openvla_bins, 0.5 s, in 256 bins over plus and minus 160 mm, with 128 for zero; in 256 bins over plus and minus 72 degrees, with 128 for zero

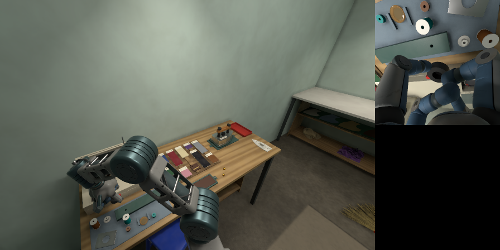R -352 346 726, 7 69 72, -89 -28 36, 38, tips 0 -28 157, 21 0 125, 0 28 158, 23 0 98. Base. Camera 803, 0 -84 -54

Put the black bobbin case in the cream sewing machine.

56 123 146 138 93 99 37 128 128 128 128 128 128 128 128 128 128 128 128 128 128 128
